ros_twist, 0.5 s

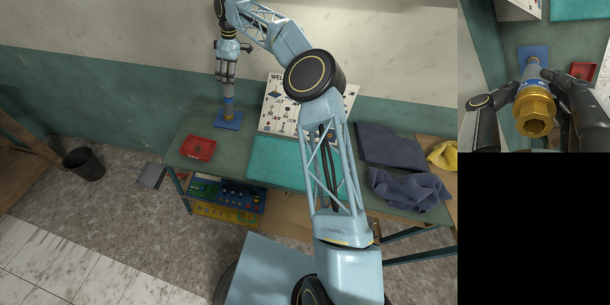R 765 537 279, 0 -1 -100, -100 -4 0, 51, tips 0 -38 176, 30 20 178, 0 37 178, -30 21 178. Camera 9 232 792, 55 22 -81, 37 -93 0

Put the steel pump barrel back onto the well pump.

twist: {linear: {x: 0.000, y: 0.000, z: -0.017}, angular: {x: 0.00, y: 0.00, z: 0.00}}
gripper: {position: 0.037}
thumb: {thumb_x: 0.000, thumb_y: 0.000, thumb_z: 0.000}
index: {index_x: 0.000, index_y: 0.000, index_z: 0.000}
middle: {middle_x: 0.000, middle_y: 0.000, middle_z: 0.000}
ring: {ring_x: 0.000, ring_y: -0.002, ring_z: -0.001}
